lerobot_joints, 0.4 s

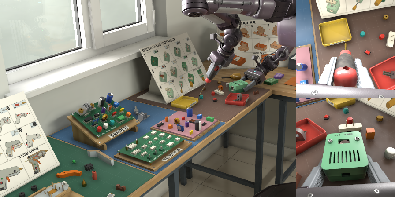R joints 61 46 -121 84 13 26 -125, 454 -67 758, 20 87 -45, 97 -23 -1, 66. L joints 111 64 -135 143 -56 -45 -26, 384 222 922, 54 3 -84, -4 -100 -6, 32. Torso joints 743. Base. Camera -827 1508 1478, 75 -56 -36, -62 -78 -6
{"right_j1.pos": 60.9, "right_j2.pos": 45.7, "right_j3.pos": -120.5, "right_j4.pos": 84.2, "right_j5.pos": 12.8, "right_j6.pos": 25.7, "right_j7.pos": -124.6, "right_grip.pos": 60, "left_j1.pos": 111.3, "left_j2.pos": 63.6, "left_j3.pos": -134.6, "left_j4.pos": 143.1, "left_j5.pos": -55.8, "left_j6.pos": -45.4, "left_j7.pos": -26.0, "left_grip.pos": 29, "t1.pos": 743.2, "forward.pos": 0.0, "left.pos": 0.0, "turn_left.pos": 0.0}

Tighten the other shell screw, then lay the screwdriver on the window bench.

{"right_j1.pos": 60.9, "right_j2.pos": 45.6, "right_j3.pos": -120.5, "right_j4.pos": 84.1, "right_j5.pos": 12.8, "right_j6.pos": 25.7, "right_j7.pos": -124.5, "right_grip.pos": 51, "left_j1.pos": 95.5, "left_j2.pos": 69.8, "left_j3.pos": -129.4, "left_j4.pos": 138.6, "left_j5.pos": -43.8, "left_j6.pos": -51.7, "left_j7.pos": -37.3, "left_grip.pos": 25, "t1.pos": 743.1, "forward.pos": -0.1, "left.pos": 0.0, "turn_left.pos": 0.0}
